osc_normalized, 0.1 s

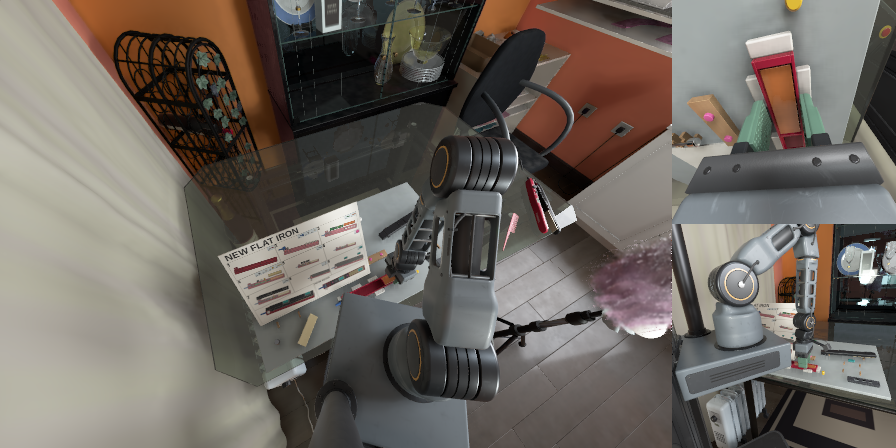R 325 32 40, 0 0 -100, -79 -61 0, 37. Base. Head 12 58. Camera 7 181 828, 52 11 -85, 21 -98 0

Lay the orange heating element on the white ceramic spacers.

[0.000, 0.000, 0.000, 0.000, 0.000, 0.000, 0.11, 0.000, 0.000, 0.000, 0.000, 0.000]
